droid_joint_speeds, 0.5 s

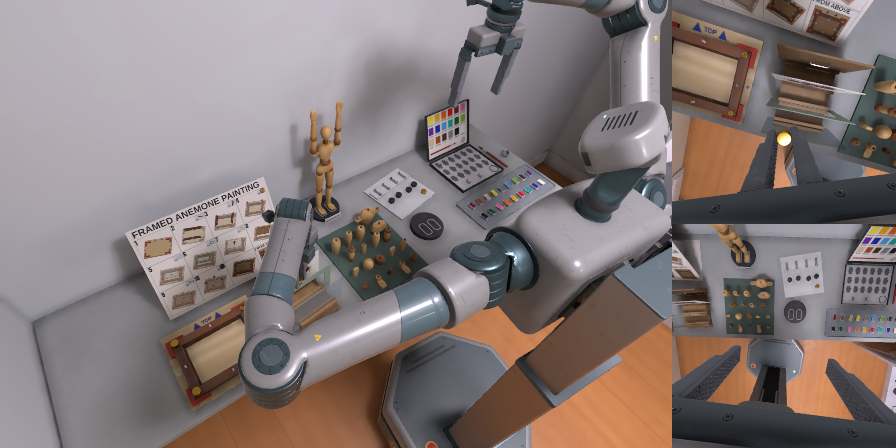R joints 138 18 -93 94 -43 98 -101, 441 -22 601, 0 0 -100, 0 -100 0, 128. L joints 70 94 -71 129 91 -88 68, 372 501 220, 0 -1 -100, 54 -84 1, 21. Torso joints 694. Base. Camera -166 722 1132, 55 -34 -76, -47 -88 5

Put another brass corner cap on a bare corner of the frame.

[0.00, 0.00, 0.00, 0.00, 0.00, 0.00, 0.00, 0.00, -0.09, 0.19, -0.49, -0.31, -0.18, 0.54, -0.47, 1.00, 0.002, 0.000, 0.000, 0.000]
